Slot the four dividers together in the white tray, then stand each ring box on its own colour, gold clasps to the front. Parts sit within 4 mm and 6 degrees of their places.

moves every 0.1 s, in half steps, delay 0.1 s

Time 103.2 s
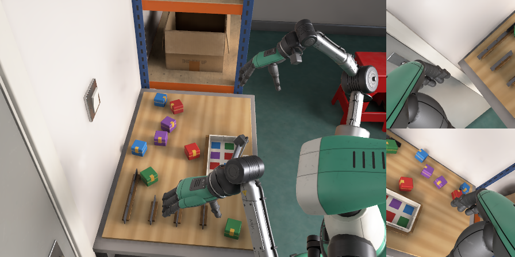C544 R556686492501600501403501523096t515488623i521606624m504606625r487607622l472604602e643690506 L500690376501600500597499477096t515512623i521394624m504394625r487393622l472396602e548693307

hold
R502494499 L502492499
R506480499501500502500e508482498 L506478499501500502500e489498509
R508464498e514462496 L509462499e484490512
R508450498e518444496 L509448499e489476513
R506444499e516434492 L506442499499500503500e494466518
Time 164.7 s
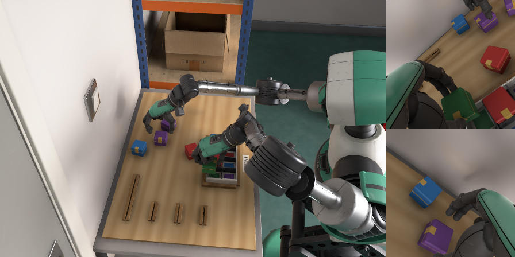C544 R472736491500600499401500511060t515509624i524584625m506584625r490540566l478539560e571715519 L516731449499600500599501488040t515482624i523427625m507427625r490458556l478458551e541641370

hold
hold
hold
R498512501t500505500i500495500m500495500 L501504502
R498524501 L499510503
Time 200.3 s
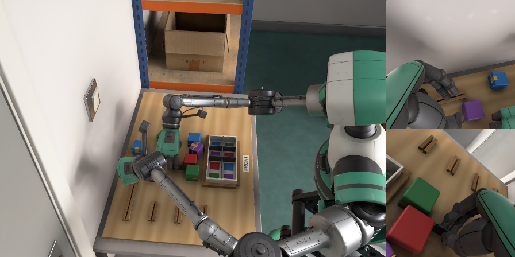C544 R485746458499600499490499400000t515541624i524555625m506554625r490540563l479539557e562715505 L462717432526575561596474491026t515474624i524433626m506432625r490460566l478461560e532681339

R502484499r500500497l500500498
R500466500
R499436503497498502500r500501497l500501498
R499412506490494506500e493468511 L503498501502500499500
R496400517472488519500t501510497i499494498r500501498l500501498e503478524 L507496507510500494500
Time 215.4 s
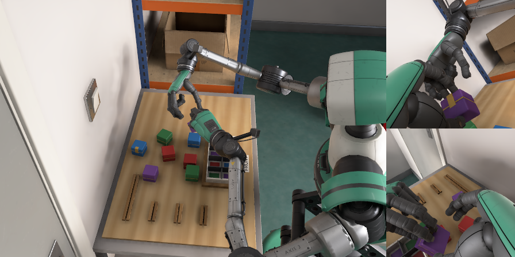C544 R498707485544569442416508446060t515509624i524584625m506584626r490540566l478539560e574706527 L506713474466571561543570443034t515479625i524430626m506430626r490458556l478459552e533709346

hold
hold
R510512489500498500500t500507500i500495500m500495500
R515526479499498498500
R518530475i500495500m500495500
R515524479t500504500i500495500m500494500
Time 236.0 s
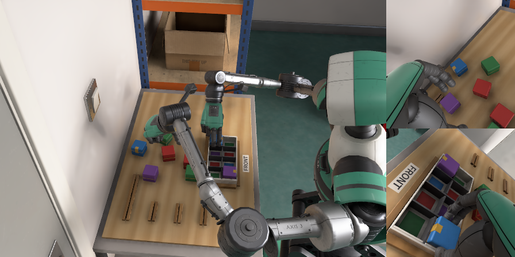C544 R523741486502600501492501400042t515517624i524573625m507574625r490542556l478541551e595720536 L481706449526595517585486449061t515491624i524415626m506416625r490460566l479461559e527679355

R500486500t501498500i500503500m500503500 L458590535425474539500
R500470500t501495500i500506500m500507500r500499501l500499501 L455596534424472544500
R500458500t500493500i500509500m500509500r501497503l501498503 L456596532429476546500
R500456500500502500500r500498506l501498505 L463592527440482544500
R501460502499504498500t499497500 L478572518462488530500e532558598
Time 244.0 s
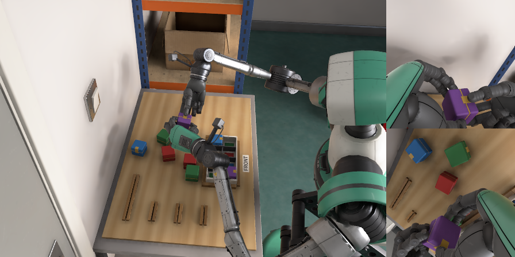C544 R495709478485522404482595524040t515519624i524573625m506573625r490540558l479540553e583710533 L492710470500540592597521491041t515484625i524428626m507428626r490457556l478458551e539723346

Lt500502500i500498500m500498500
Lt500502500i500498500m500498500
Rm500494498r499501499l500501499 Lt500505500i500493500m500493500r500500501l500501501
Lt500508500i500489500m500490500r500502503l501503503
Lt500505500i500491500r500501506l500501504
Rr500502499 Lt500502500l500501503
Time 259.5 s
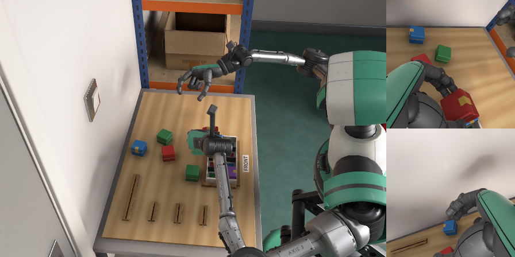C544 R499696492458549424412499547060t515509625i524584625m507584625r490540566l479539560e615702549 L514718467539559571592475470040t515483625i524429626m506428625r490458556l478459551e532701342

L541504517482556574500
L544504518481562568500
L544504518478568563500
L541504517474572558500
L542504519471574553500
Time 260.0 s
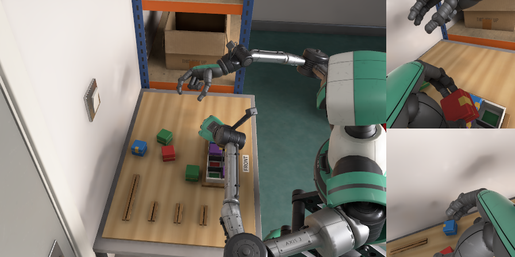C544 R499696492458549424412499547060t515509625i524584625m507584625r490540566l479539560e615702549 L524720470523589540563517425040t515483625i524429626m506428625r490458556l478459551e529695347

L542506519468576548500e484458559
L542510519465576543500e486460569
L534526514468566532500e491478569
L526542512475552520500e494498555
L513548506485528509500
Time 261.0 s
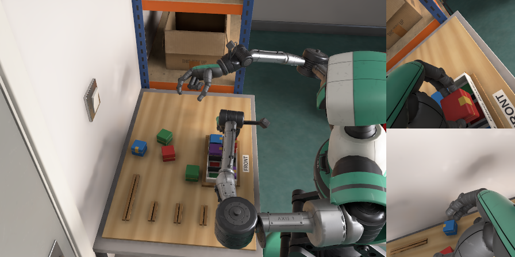C544 R499695492458549424412499547060t515509625i524584625m507584625r490540566l479539560e615702549 L534732474500600500492500400040t515483625i524429626m506428625r490458556l478459551e525688366

L501504502497500499500
L500510504494498499500
L500516504
L499520503
L499528498
L501534497
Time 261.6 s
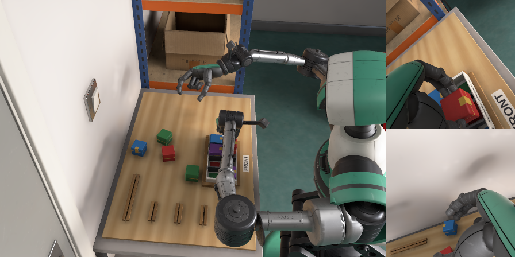C544 R499696493458549424412499547060t515509625i524584625m507584625r490540566l479539560e615702549 L534735474501600497493498400040t515483625i524429626m506428625r490458556l478459551e525689368

L502534499
L500528500
L500516500
hold
hold
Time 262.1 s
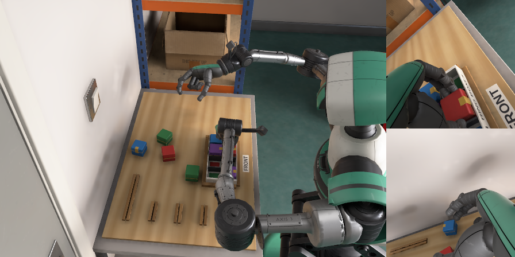C544 R499696493458549424412499547060t515509625i524584625m507584625r490540566l479539560e615702549 L534742474501600497493498400040t515483625i524429626m506428625r490458556l478459551e525693367

Rt500502500i500497500m499497500 L500500500t501491498i500504499m500504499
Rt500503500i500498500m499498500 L500502500t500497500i500501500m500501500
Rt500508500i500496500m500496500r500500498l500500498 Lt500501500i500499500m500499500
R500500500501500502500t500501500i500499500m500499500r499500500l501500500 L502498499t500501500i500499500m500499500
R496506498509496506500t500504500i500497500m500497500l500500499 L502484499t500501500i500498500m500498500
R493514497523492514500t500498500i500501500m500501500r500500501l500500501 L500468500t500502500i500497500m500497500e499480503
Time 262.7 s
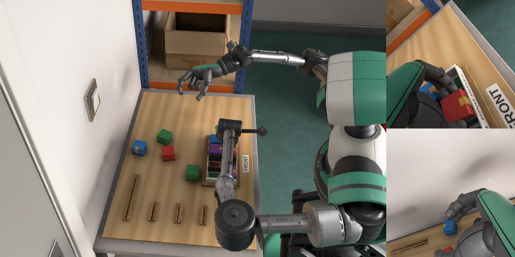C544 R499696493458549424412498547051t515514625i524581626m506581625r490540565l479539559e615702549 L534743474501600498493498400043t515485625i524427626m506427625r490458556l478459551e525693367

R485528495548486525500i500501500m500501500 L500458500t500505500i500493500m500494500r500501501l500501501e499474503
R479542492568478534500m500501500 L500458500t500507500i500489500m500490500r500503503l500501504
R474552488581470537500 L499460498502500499500t500505500r500502506l500501503
R472554489585466535500 L491456494507498496500t500502500i500495500l501501506
R471552487586462529500 L472434477520494490500r500500503
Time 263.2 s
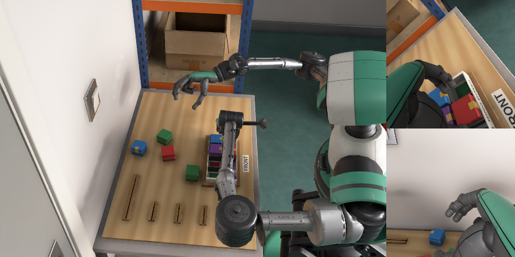C544 R495705492455569444411461523054t515513625i524581626m506581625r490540566l478539560e613705548 L534733474501600498493498400059t514491625i524417626m507417625r490460559l478460554e525688367

R471554487586458525500 L455410462534490484500r500500502l501501504
R473554486587456519500 L443398448543486478500r500500502l500500502e517516405
R473556486588454514500 L439396446545486475500r500500502e522522409
R473556486589454507500 L437398447546486472500r500500502l500500501e524526424
R473558486587454501500 L440406452543488474500r500500502
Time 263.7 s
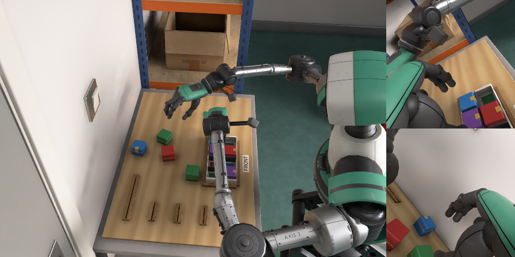C544 R487719490451586487426451454054t515513625i524581626m506581625r490540566l478539560e602706545 L523711466514595527504527404061t514491625i524415626m507416625r490460564l479461559e528691349

R474558488582456497500 L454428463532490480500
R478560490573462493500e441490473 L472454477520494487500
R487552494548476494500 L488478491509498492500
R494538499521488496500
R500524500506496499500
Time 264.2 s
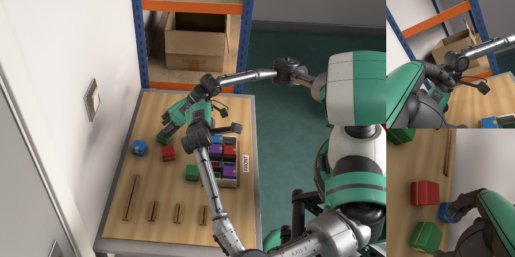C544 R481734489450582527449497414054t515513625i524581626m506581625r490540566l478539560e588705538 L513695458524582551517548414061t514491625i524415626m506416625r490460566l479461560e532696340

hold
R502500499
hold
R500502500t500503500i500497500m500497500
R493514504t500505500i500495500m500495500
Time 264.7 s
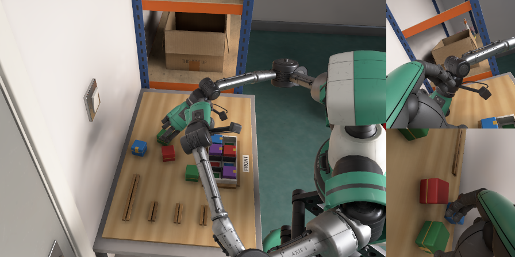C544 R481737489450582528451500413054t515513625i524581626m506581625r490540566l478539560e587706538 L513695458525582551517548414061t514491625i524415626m506416625r490460566l479461560e532696340

R485526507i500495500
R482532509t500505500i500495500m500495500
R485528509t500504500i500495500m500495500
R493516507t500504500i500495500m500495500
Rt500502500i500499500m500499500
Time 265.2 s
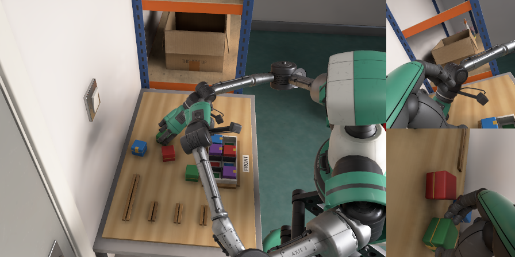C544 R477743491450582528451500413042t515518625i524575626m506575625r490540566l478539560e586708536 L513695458525582551517548414061t514491625i524415626m506416625r490460566l479461560e532696340

R500502500t501507499i500498500m500499500r500500499l501500499
Rt501512498i500496499m500497499r500500497l501500497
Rm500496499
R500498500t502513498i499493499m500493499r500500497
R500484500r500500497l500500498
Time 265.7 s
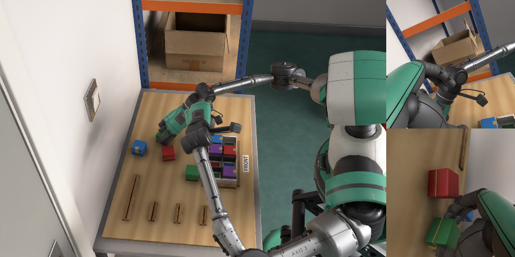C544 R477744491450582528451500413040t514519624i524574625m506574625r490540563l479539557e586708536 L513695459525582551517548414061t514491625i524415626m506416625r490460566l479461560e532696340

R500464500m500493498l501500498
R502430499494502501500t501513498m500494498r500500497l501501498
R506412499481506500500r500500497l500501498
R514422496457516498500
R525448494432524497500r500501497l500500498e540502523
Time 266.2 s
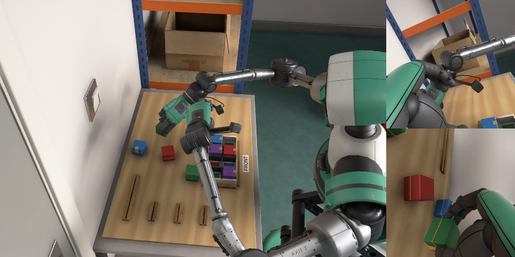C544 R478730490451584522448492415040t516519625i523573626m506573625r490540559l479540554e586705537 L513695458525582551517548414061t514491625i524415626m506416625r490460566l479461560e532696340

R530466496418530492500e553512526
R530472496413532488500l500501498e556516522
R529476494411532482500e550516516
R531478493413530476500t500513498r499501499e549512515
R531480493414530471500
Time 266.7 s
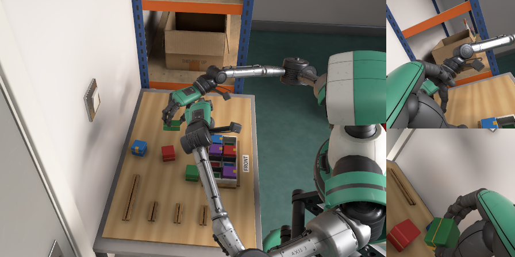C544 R486722487460586469426450456040t515519625i523573626m506573625r490541557l478541551e598707543 L513695459525582551517548414061t514491625i524415626m506416625r490460566l479461560e532696340

R530480491415528465500
R531480490417524460500r500502499
R531482490416520455500
R530482488419516451500
R529484487419512449500 L500498500502498499500
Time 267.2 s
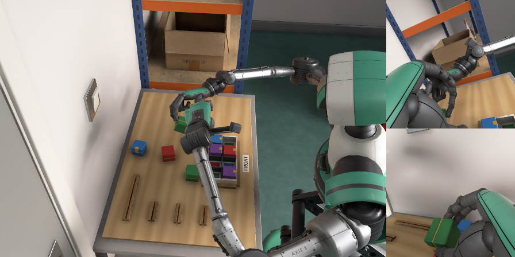C544 R495716483474555421405469509039t515519625i523573626m506573625r490543556l478541551e608709546 L513695458525582551517548414061t514491625i524415626m506416625r490460566l479461560e532696340

R529484487423506447500e519496505 L490502504505498497500
R531484486423500444500 L477508509512498493500
R530484484426494444500 L455518518523494484500
R527486483431492448500 L436524523531492478500
R520490487448490461500 L444522520526492482500
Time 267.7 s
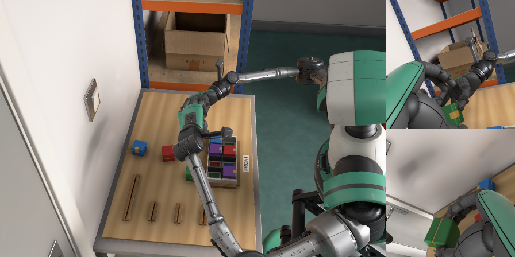C544 R503710478488502401405528512039t515519625i523573626m506573625r490543556l478541551e613709546 L507697461529574561524556421061t514491625i524415626m506416625r490460566l479461560e532701341

R514494492468492475500 L463514513519494489500
R508496498485494488500 L485504507
R505496497495498496500 L497500502503500498500
R502498499
hold
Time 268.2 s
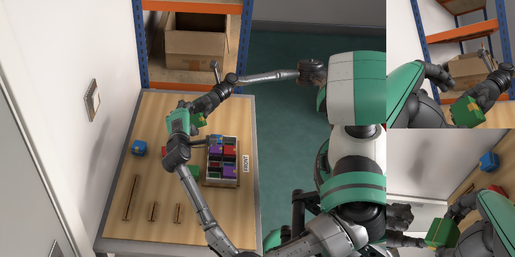C544 R506707477491483402411545501039t515519625i523573626m506573625r490543556l478541551e614711546 L501699464532564570531563428061t514491625i524415626m506416625r490460566l479461560e533709346

L501502502t501498500i500502500m500503500
L505516511t501496500i500504500m500505500e500500500
L510530520501498497500m500505500
L511532526t500496500i500504500m500505500
L513524525t500496500i500505500m500505500
L507514515t500496500i500505500m500505500
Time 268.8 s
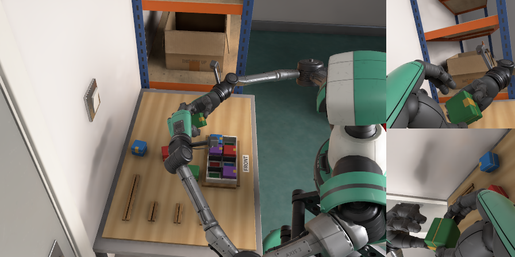C544 R506708477491484402410544501039t515519625i523573626m506573625r490543556l478541551e614711546 L502704468533563570532563429052t515488625i524419626m506421625r490460566l479461560e533711347

L503504505t500496500i500506500m500505500
Lt500496500i500506500m500505500
Lt500495500i500507500m500501500
Lt500500499i500507500m500499500
Lt500496499i500503499m500502499
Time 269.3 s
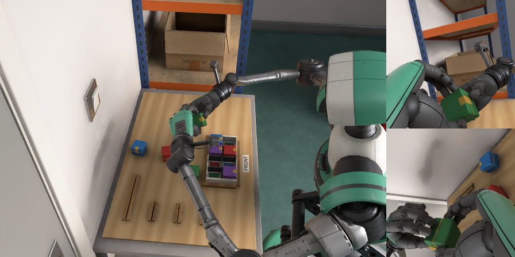C544 R506708477491484402410544501039t515519625i523573626m506573625r490543556l478541551e614711546 L503706470533563570532563429042t515484625i524427626m506427626r490460566l479461560e533712348

Rt503513498i500494499 Lt501491499i499504499m500505499r500499498l500500498
Lt501486498i499505498m500507498r500500497l501500497
hold
Li499508498r500500497l501499497
Lr500500497
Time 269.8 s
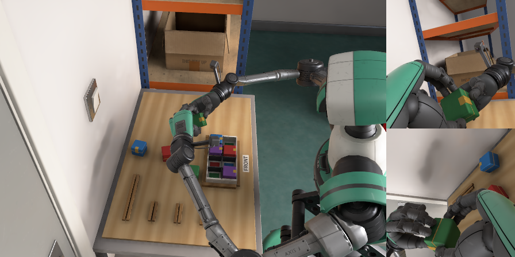C544 R506708477491484402410544501040t515519625i524573626m507573625r490543556l478541551e614711546 L503706470533563570532563429040t515482624i524428625m507427625r490460563l479461557e533712348

Ll500500498
Rt501510499i499495499m499496499 Lr500500497l500500498
Rt500503500i500498500m500498500
Rt500499500i500501500m500501500 Lr500499497l500499498
Rt500499500i500502500
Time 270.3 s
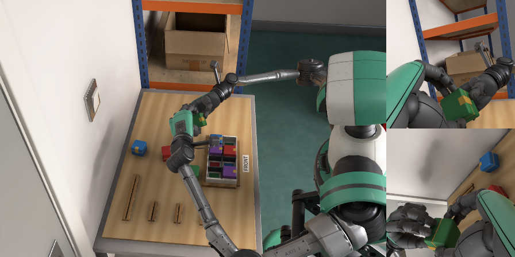C544 R506708477491484402410544501040t515518625i524573626m506573625r490543556l478541551e614711546 L503706470533563570532563429040t515482624i524428625m507428625r490460559l479460554e533712348

Rt500499500i500502500m500502500
Rt500498500i500503500m500503500 Li499507499r499499498l500499498
Rt500495500i500506500m500506500r500499501l500499501
Rt500492500i500509500m500509500r500499502l501498503
Rt500494500r500498506l501498505 Lr500498499
Rr500499504l500499503
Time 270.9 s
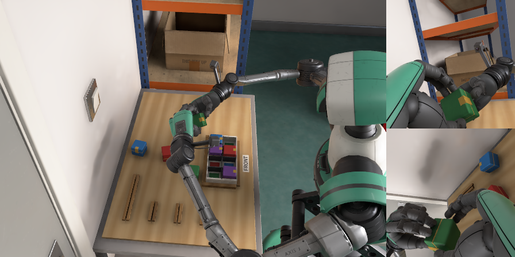C544 R505708477491484402410544501053t515512625i524581626m506580625r490542557l478540552e614711546 L503706470533563570532563429040t515482624i524428626m507428625r490459556l478458551e533712348

Rr500499507l500500502
Rl500500502
Rr500499504
hold
Rr500500501l500500502
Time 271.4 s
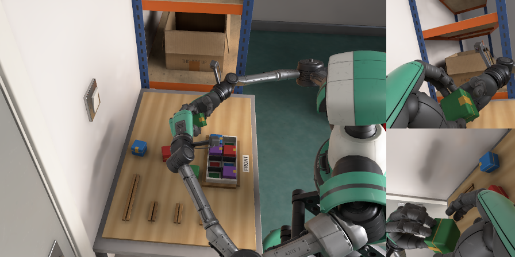C544 R505708477491484402410544501061t515509625i524585626m506584625r490540565l478539557e614711546 L503706470533563570532563429040t515482624i524428626m507428625r490457556l478458551e533712348

hold
R501500502
R502502515l501500501
R506504529501500502500 L499498498
R514506545513500506500 L496492490
R526504554528502511500 L497488480495502503500
R541498543549500522500 L511498468480506517500
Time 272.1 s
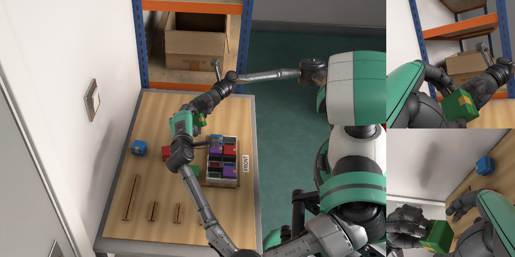C544 R507709482491487401410543502061t515509625i524585626m506584625r490540566l479539559e617710547 L502705469533563570532563429040t515482624i524428626m507428625r490457556l478458551e533712348

R552492524565496530500 L529516459462510530500
R554488512574492532500 L546534456449514539500
R552490508570490530500 L556550457439518542500e493428481
R538492505553490521500 L559558459433520541500e489430497
R524496504533492512500 L556560461434520538500e487440510
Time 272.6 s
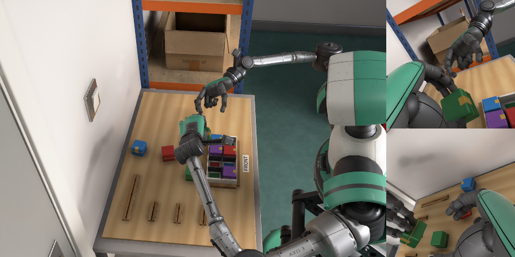C544 R519710489491537408402514515061t515509625i524585626m506584625r490540566l479539559e629694550 L510712458519589541510540409040t515482624i524428626m507428625r490457556l478458551e532699341

R511500503515494505500 L545568470448518530500e491466515
R503498501504498502500 L530572479463514520500
L516562488480508510500
R500500500500500500500 L507542496
R500500500 L500520500
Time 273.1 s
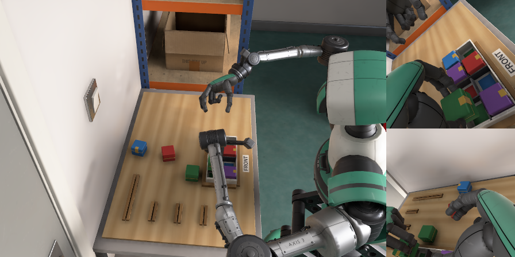C544 R522710490492550414401506512061t515509625i524585626m506585625r490540566l479539559e632689550 L519729450500600500492500400040t515482624i524428626m507428625r490457556l478458551e530692344

hold
L501500502
hold
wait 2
L501504502497498499500
L501510502
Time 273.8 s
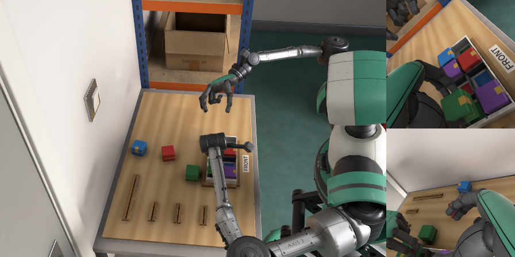C544 R522710490492550414401506512061t515509625i524585626m506585625r490540566l479539559e632690550 L520732450500600500492500400040t515482624i524428626m507428625r490457556l478458551e530693344

L501516502
L500520500
L500526500
L500534500
L500534500
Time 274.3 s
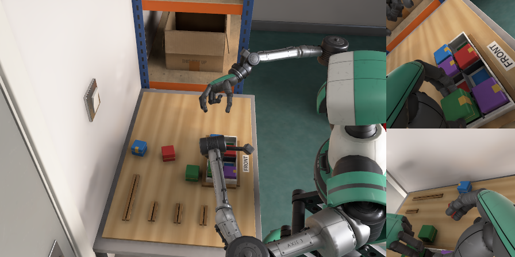C544 R522710490492550414401506512061t515509625i524585626m506585625r490540566l479539559e632690550 L520737450500600499493499400040t515482624i524428626m507428625r490457556l478458551e530695344

L500528500
L500516500
hold
hold
hold
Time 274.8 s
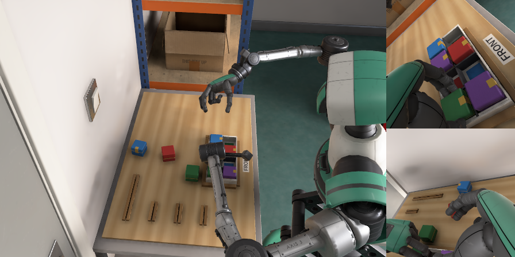C544 R522710490492550414401506512061t515509625i524585626m506585625r490540566l479539559e632690550 L520743450500600499493499400040t515482624i524428626m507428625r490457556l478458551e531697344

R496488500499500503500 Lt500494499i500504499m500503499
R489472502500500507500 L500500500t499500500i500501500m500501500
R479446504499500514500 L500502500t500501500i500499500m500499500
R473428505497500518500 L500500500t500501500i500498500m500498500
R476436503498500515500 L502484499t501501500i500497500m500497500
R483458503499500510500 L502468499t500502500i500497500m500497500e497480499
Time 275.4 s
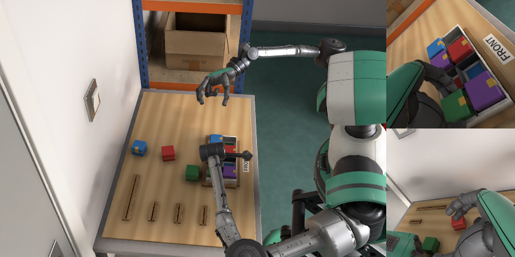C544 R518700491488549414401497512061t515509625i524585626m506584625r490540566l479539559e629692550 L520743450500600499493499400043t515485624i524427626m507426625r490457556l478458551e531697344

R493482500499500506500 L502458499t500508500i500490500m500491500r500502504l500501503
R498492501499500503500 L500458500t500506500m500491500
L495464503499498503500i500493500r500502507l501502506
L484474512499496506500
L453484534498490513500r500500503l500500503
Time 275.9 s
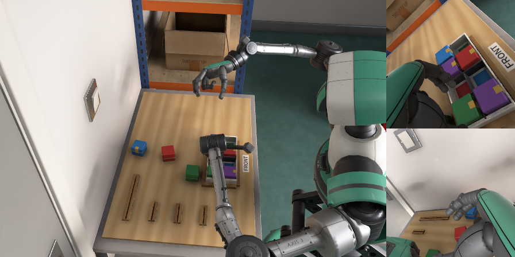C544 R516694491486548413401492512061t515509625i524585626m506585625r490540566l479539559e627694550 L519734450499600499493499400059t515491624i524417626m507416625r490459560l478460554e530693345

L421492555499482522500r500500502l500500502
L400502571499478529500r500500502l500500502e481480573
Re503492501 L392506576499476533500r500500502
L392512573501478532500r500500502
L404514566502480529500
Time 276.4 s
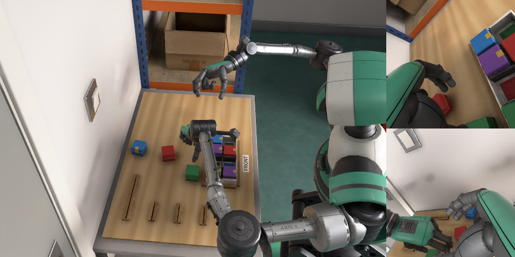C544 R515695491486548413401493512061t515509625i524585626m506585625r490540566l479539559e627694550 L499733464481598495509497400061t515491624i524416626m507416625r490459565l478461559e526689360

L434522545502486522500
L465522524501492513500
L488516507
L497506502502500503500
hold
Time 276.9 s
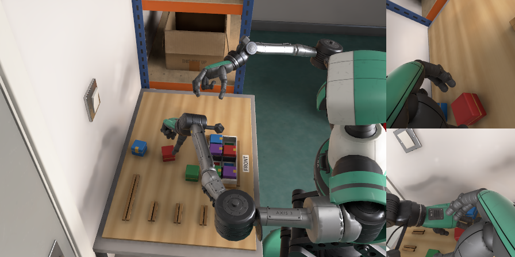C544 R515695491486548413401492512061t515509625i524585626m506585625r490540566l479539559e627693550 L484737474467594493519499402061t515491624i524416626m507416625r490459566l478461559e525690372

hold
L494516499t500497500i500502500m500503500
L489532497t500494500i500504500m500505500
L486540497i500504500
L489534497t500495500i500505500m500505500
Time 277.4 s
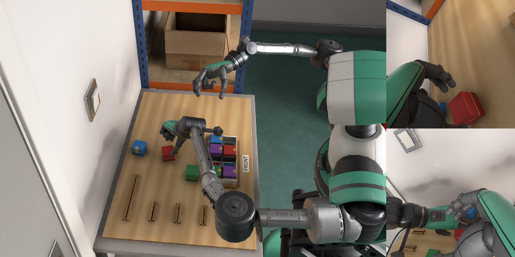C544 R516695491486548413401492512061t515509625i524585626m506585625r490540566l479539559e627693550 L482740473466594493519500402056t515489624i524418626m507418625r490459566l478461559e525692372

L494520499t500496500i500505500m500505500
L497506499t500496500i500505500m500505500
L500500500t500496500i500506500m500505500
Lt500496500i500506500m500505500
Lt500501500i500506500m499500500
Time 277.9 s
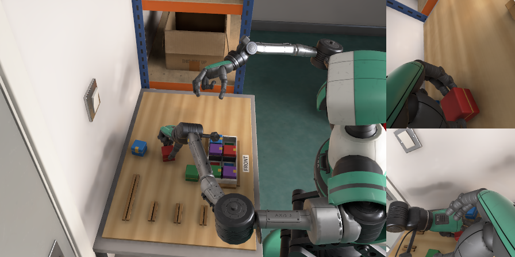C544 R516695491486548413401492512061t515509625i524585626m506585625r490540566l479539559e627693550 L480745473466594493519500402043t515483624i524425626m507425625r490459566l478461559e526694372

Lt500497500i500502500m500501500
Lt501491499i499502499m500502499r500500498l501500499
L500496500t501486498i499504499m500505499r500500497l501500497
L500482500
L502462499502500499500t501488498i499507499m500507499r500500497
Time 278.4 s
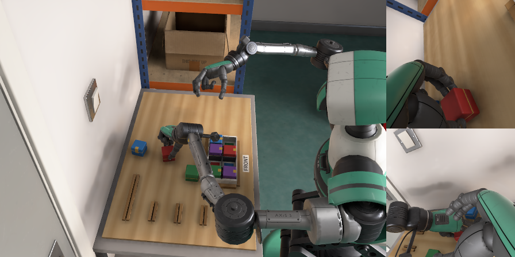C544 R515695491486548413401492512061t515509625i524585626m506585625r490540566l479539559e627693550 L481745473466594493519500402040t515482624i524427626m507426625r490459564l479461558e526694372

L502432496507496496500m500507498r500500497l500500498e497470488
L503412493516490488500l500500498e496468479
L503422486534474475500r500500497l500499498e501490455
L506450475552458459500e504520434
L506468471558448446500r500499497l500499498
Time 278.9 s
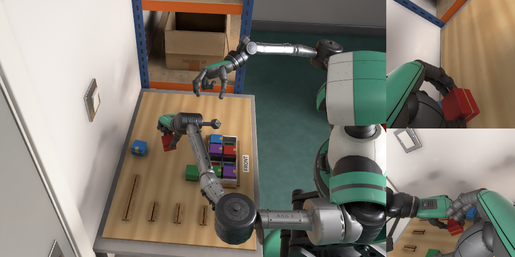C544 R516695491486548413401492512061t515509625i524585626m506585625r490540566l479539559e627693550 L481729472475597503528510405040t515482624i523427626m507427625r490460560l479460554e525689367

L506474471557448439500
L507474472553448433500
L507476472548450429500i500507499r499499498l500499498
L508476471542454423500e514524458
L508478471537458419500e513518464
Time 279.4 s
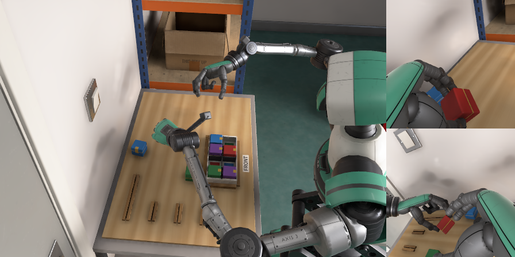C544 R515695491486548413401492512061t515509625i524585626m506585625r490540566l479539559e627693550 L484722467515587547577520439040t515482624i523427626m507427625r490459557l478459552e529699351

L508478474534464414500e513518471
R499500498 L509480476530468411500
R491500489499500503500 L509480476525476407500
R480504475500500507500 L511482477522482406500
R462508453498500513500 L510482478521490405500
